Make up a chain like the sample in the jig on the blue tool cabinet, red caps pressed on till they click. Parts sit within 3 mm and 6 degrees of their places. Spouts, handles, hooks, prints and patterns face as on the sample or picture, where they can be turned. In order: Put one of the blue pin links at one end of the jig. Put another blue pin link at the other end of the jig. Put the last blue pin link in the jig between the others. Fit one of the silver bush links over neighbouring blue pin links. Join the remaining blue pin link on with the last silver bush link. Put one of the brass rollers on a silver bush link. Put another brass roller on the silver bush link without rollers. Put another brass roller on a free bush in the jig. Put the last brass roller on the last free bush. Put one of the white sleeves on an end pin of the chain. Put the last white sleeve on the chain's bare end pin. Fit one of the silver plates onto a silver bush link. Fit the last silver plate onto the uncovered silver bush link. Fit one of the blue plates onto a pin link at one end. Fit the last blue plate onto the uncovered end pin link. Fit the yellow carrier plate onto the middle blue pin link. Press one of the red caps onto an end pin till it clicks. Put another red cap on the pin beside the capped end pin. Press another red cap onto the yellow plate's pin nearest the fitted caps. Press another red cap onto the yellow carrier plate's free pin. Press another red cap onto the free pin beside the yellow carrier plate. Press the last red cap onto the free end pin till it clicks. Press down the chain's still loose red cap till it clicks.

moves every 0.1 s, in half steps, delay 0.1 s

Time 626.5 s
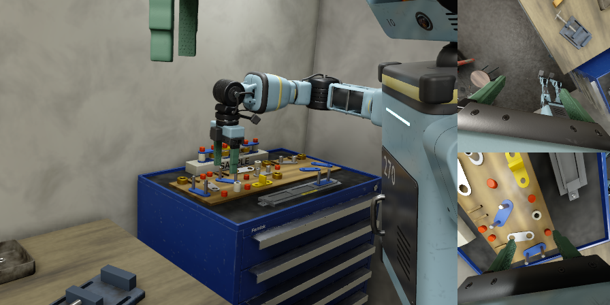C515 R501597558502600501557500418075e572542587 L486508373499600500511500599110e555480350

R440512481500474502500
R470512493500488502500
hold
R500500502
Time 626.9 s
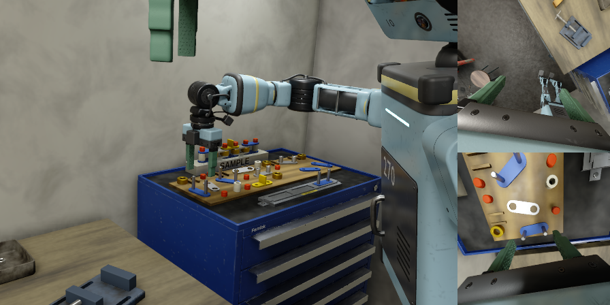C515 R487599553501600501573500432075e559542579 L486508373499600500511500599110e555480350

R500500500500500500500
R500500500
hold
R500512500
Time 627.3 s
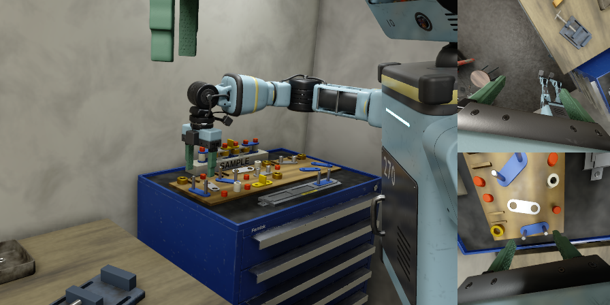C515 R487599553501600501574500432075e559542578 L486508373499600500511500599110e555480350

R500528498
R500538498
R500536498
R500526500
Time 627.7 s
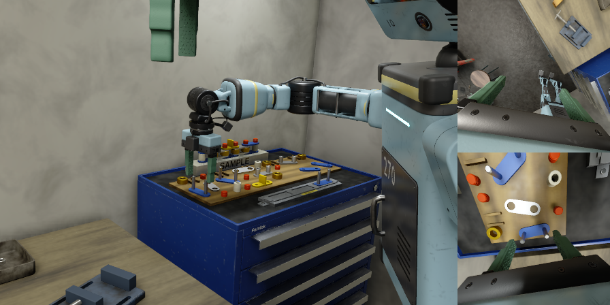C515 R487604553501600501573500432075e559544578 L486508373499600500511500599110e555480350

R500514500498500500460
R500506500500500500460
R500502500500500500460
R500500500500500500460
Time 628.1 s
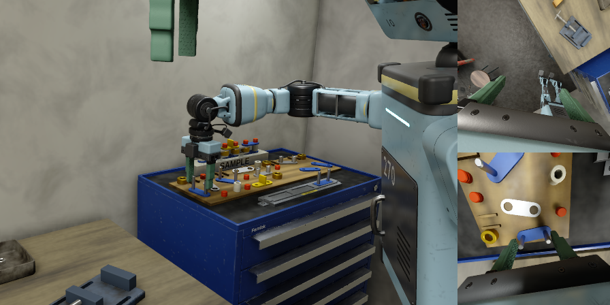C515 R487608552501600501573500432060e559546578 L486508373499600500511500599110e555480350

R500500500500500500490
R502482500500500500490
R504460501500498500490
R521448501499482502500
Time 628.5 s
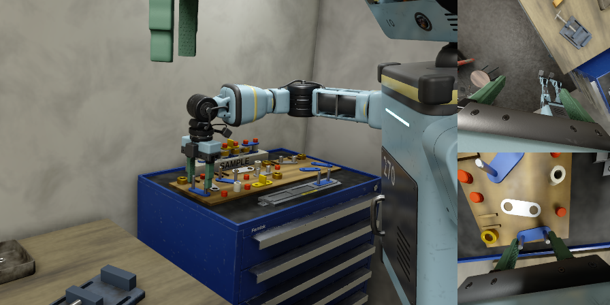C515 R487606552501600501574500432059e559545579 L486508373499600500511500599110e555480350

R545450500499464502500
R574466501499444502500
R599486502497428503500
R613498502494420501500
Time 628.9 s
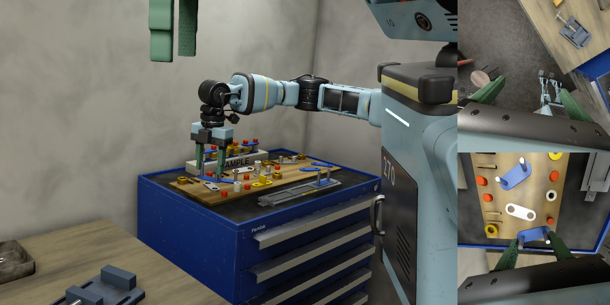C515 R496597553499600500588500453059e567542584 L486508373499600500511500599110e555480350

R617502501494420501500e600494542
R617502501496418499500
R617502501496418499500
R613516500495422497500
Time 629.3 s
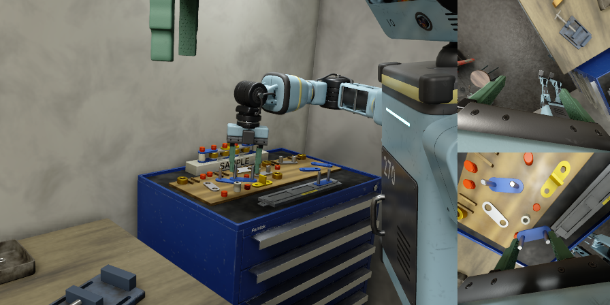C515 R521597553499600496599501511059e589541594 L486508374499600500511500599110e555480350

R605530502495424497500
R577536503495442497500
R548534501498464499500
R520522499500482498500
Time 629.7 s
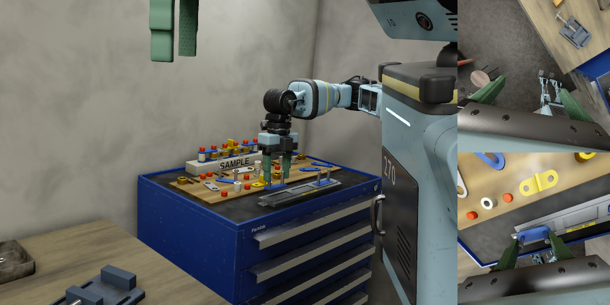C515 R542602554504600493580501560059e607542597 L486508373499600500511500599110e555480350

R506510499
hold
hold
hold
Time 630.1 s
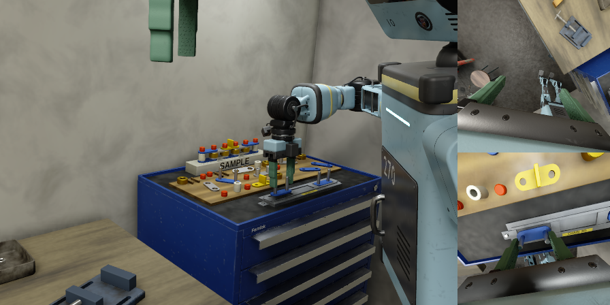C515 R545605554505600493575501566059e609543597 L486508373499600500511500599110e555480350

R500502500
R498504500
R498508500
R500510500
R500508502
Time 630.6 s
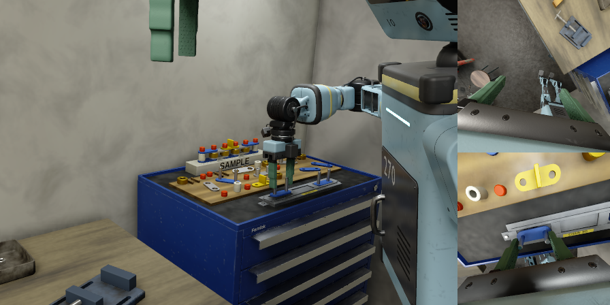C515 R545606554505600493575501566059e608543597 L486508373499600500511500599110e555480350

R501502506
R501504506504500501500
R500504500509500504500
R500502498512500507500
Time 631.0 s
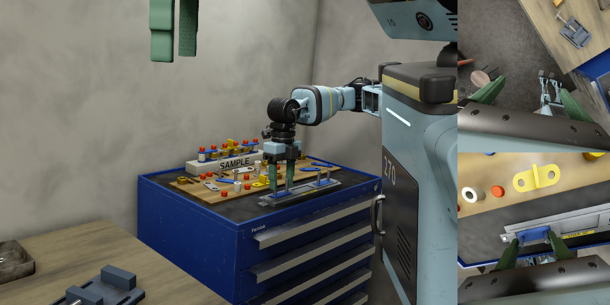C515 R545607554505600493575501566059e609543597 L486508373499600500511500599110e555480350

R500502498510500508500
R500502498
R500502498502500501500
hold
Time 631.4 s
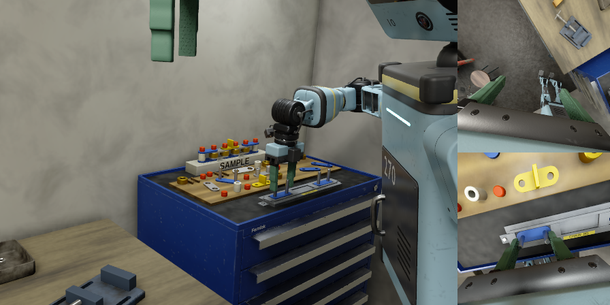C515 R545607554501600500575499566059e608543597 L486508373499600500511500599110e555480350

hold
R500502500498500500513
hold
hold
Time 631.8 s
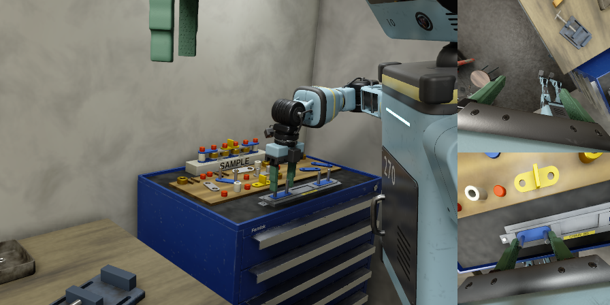C515 R545608554501600501575499566060e608543597 L486508373499600500511500599110e555480350

hold
R500498500
R500484500
R500466500
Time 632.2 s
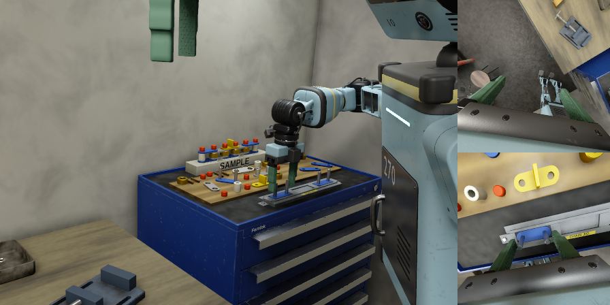C515 R545607554501600500575499566072e609543597 L486508373499600500511500599110e555480350

R493454506502504500500
R482452512502512500503
R456466531500532500500
R428486552498554500500
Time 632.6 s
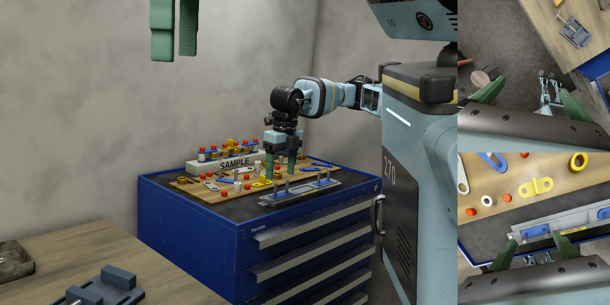C515 R543598556501600501580499561075e608542597 L486508373499600500511500599110e555480350

R407498567498570500500
R397500571500576500500e434496491
R397500571500576500500
R401498570500574502500
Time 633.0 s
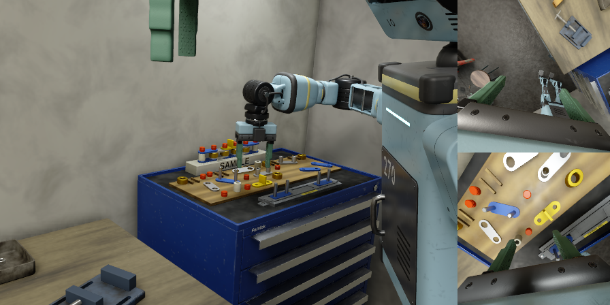C515 R522597570501600500599499513075e597542596 L486508374499600500511500599110e555480350

R425508556502558500500
R447514539502540500500
R472514519502520501500
hold
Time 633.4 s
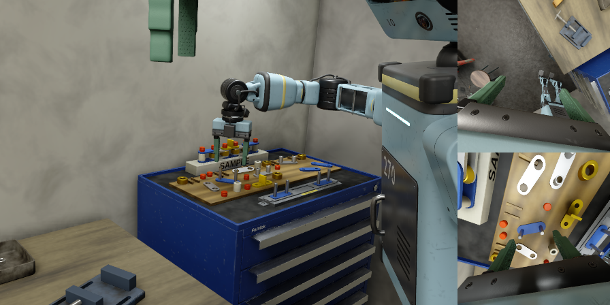C515 R508599580502600500597498475075e584542592 L486508373499600500511500599110e555480350

R500500502500500502500
hold
R500502500500500500500
R498514499
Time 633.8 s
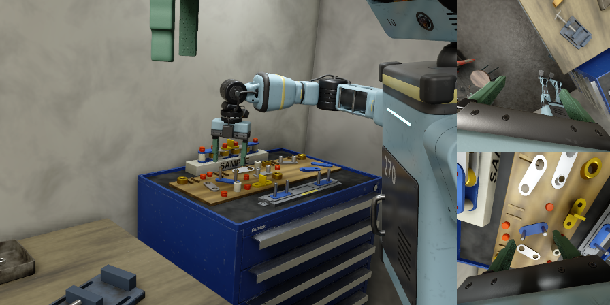C515 R508599581501600500597499474075e584543592 L486508373499600500511500599110e555480350

R498526500
R500534500
R500534500
R500526500
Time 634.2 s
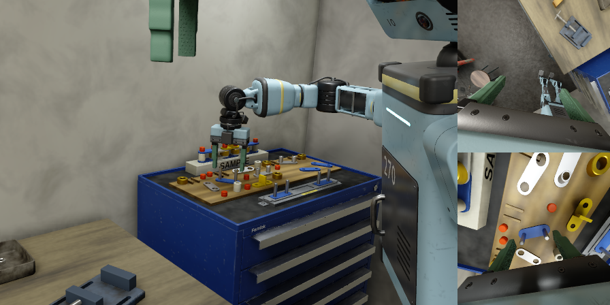C515 R507606581501600501597499474075e583545592 L486508373499600500511500599110e555480350

R500514500500500500460
R500506500500500500460
R500502500500500500460
R500500500500500500490
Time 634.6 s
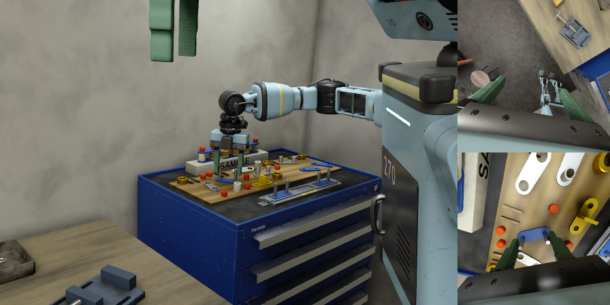C515 R507608581501600501597499474059e583545592 L486508373499600500511500599110e555480350

R500500500500500500490
R502486500500500500490
R504466499500498500500
R519440495498490500500
R543424490498480500500
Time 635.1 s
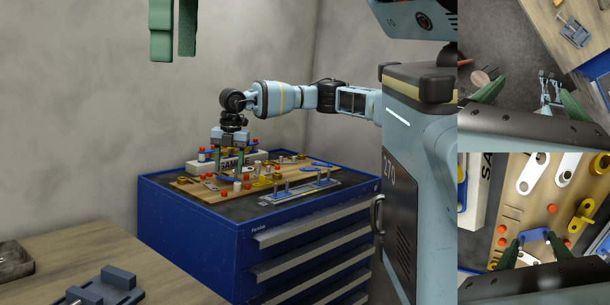C515 R508604581501600501597499474059e584544592 L486508374499600500511500599110e555480350

R577436486497464503500
R605464482496448501500
R620488478494440499500
R622500476494438499500
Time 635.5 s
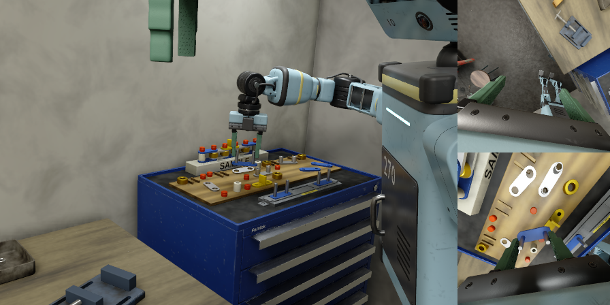C515 R523592578500600499600500500059e598541596 L486508373499600500511500599110e555480350

R622512476494436499500
R622522476493436497500e612500495
R612540478493444497500
R596556482495454497500
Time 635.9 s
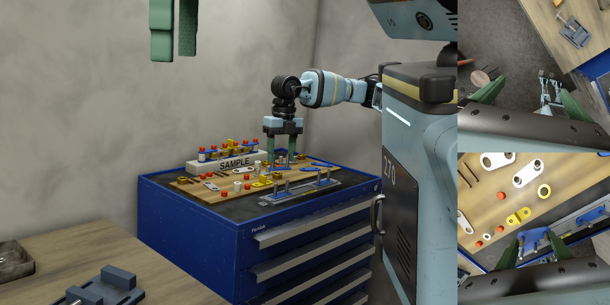C515 R549594573502600494589501545059e623540596 L486508373499600500511500599110e555480350

R565554489497470497500
R532538495498484499500
R510520498
hold
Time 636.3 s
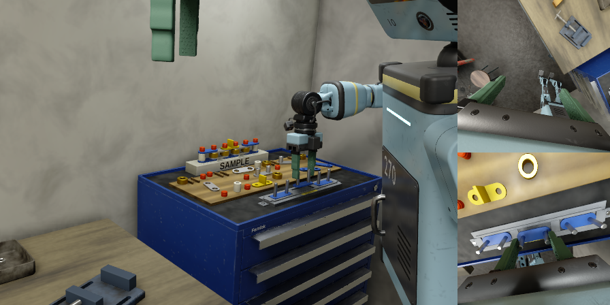C515 R564605570505600492575501566059e635540594 L486508373499600500511500599110e555480350

hold
hold
R498500500
R499502502
R499506502
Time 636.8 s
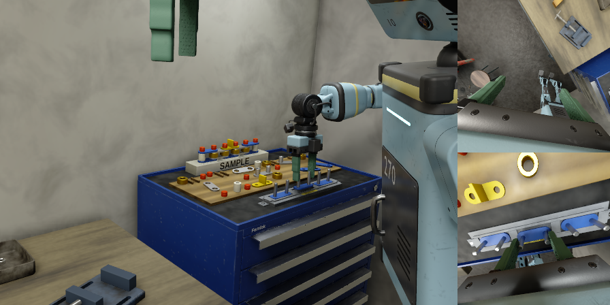C515 R564605570505600492575501566059e635540594 L486508373499600500511500599110e555480350

R498508500
R499508502
R499506506
R501504506502502501500
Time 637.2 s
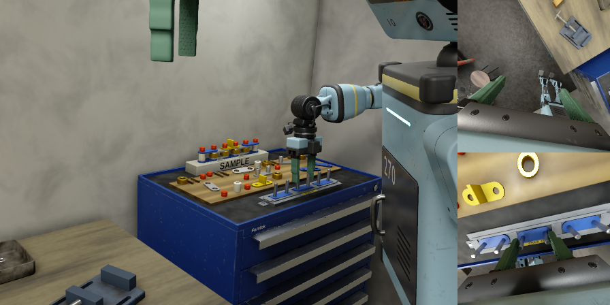C515 R564606571505600492575502566059e635540594 L486508373499600500511500599110e555480350

R500504502507502503500
R500504500511500504500
R500504498512500506500
R499504496510500506500
